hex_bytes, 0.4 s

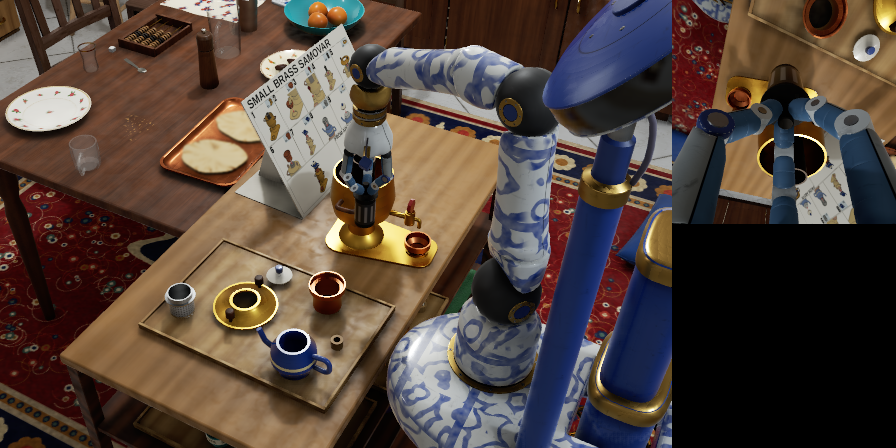R 61 944 1203, 0 100 -1, -82 0 58, 8, tips 0 -10 146, 11 7 147, -11 6 146. Base. Camera 1209, 0 65 76, 100 0 0

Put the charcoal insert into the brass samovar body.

4A8A6658C8117F47C9FFF800800800800800800800800800800800800
